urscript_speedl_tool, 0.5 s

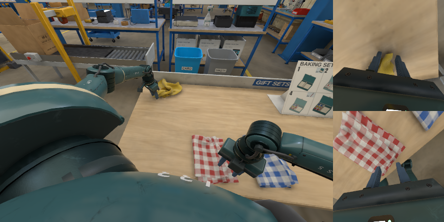R 219 458 164, -3 100 2, 76 4 -65, 42. L -80 538 672, 19 97 15, -64 1 77, 39. Base. Head 41 46. Camera 552, 0 72 70, 100 0 0

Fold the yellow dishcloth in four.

speedl(in_tool([0.000, 0.000, 0.000, 0.00, 0.00, 0.00]), a=5) # right
rq_move(157) # right
speedl(in_tool([0.000, 0.000, 0.000, 0.00, 0.00, 0.00]), a=5) # left
rq_move(255) # left
set_base([0.000, 0.000, 0.000])
set_head([0.00, 0.00])
